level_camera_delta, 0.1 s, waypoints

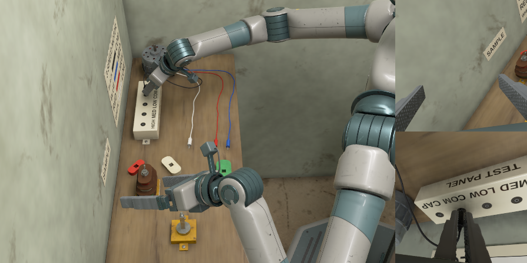R -229 1183 1344, -50 82 29, -50 0 -87, 11. L -159 942 722, -78 49 38, 59 40 70, 128. Base. Camera 1257, -4 72 69, 100 5 0

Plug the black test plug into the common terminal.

R502516500499500499489 L500500500500500500500 B500500500
